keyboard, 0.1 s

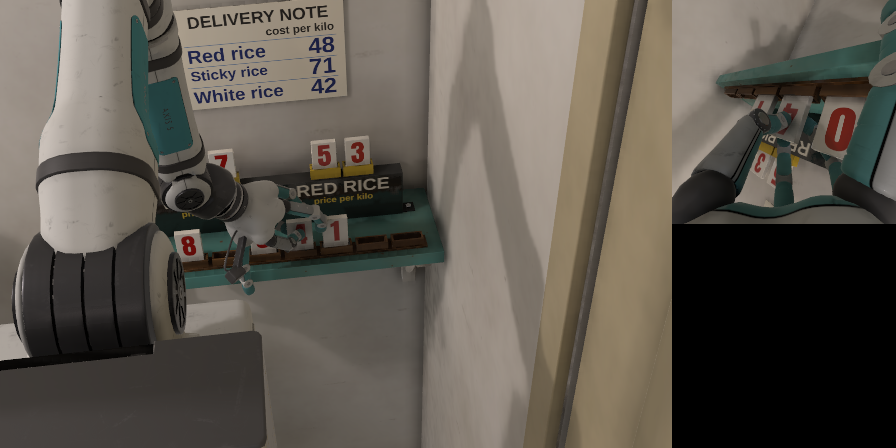R -100 846 1055, 56 73 40, -31 -26 91, 19, tips 0 0 143, 111 -36 130, 15 21 149, -15 21 150, -37 -12 146. Camera 898, -3 62 79, 100 5 0

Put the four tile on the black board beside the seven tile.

> r3 x15
